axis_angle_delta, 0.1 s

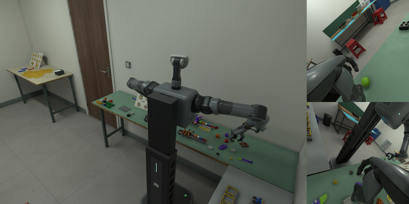R 337 -397 925, -1 0 -100, -57 82 1, 14, tips 17 25 108, 26 67 109, 6 44 75, -13 40 66. L 271 415 823, -1 -1 -100, 96 -27 -1, 23, tips 17 -19 108, 26 -74 109, 6 -44 74, -13 -41 66. Base. Camera -986 -601 1889, 70 54 -46, 61 -79 0

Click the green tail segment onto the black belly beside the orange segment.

right position: 0.0 0.0 0.0; thumb: 0.0 0.0 0.0; index: 0.0 0.0 0.0; middle: 0.0 0.0 0.0; ring: 0.0 0.0 -0.1
left position: 0.0 0.2 -2.2; rotation: 0.29 -0.25 -0.92 1.0; gripper: 2.3; thumb: 0.0 0.0 0.0; index: 0.0 0.0 0.0; middle: 0.0 0.0 0.0; ring: 0.0 0.0 0.0
base: 0.0 0.0 0.0
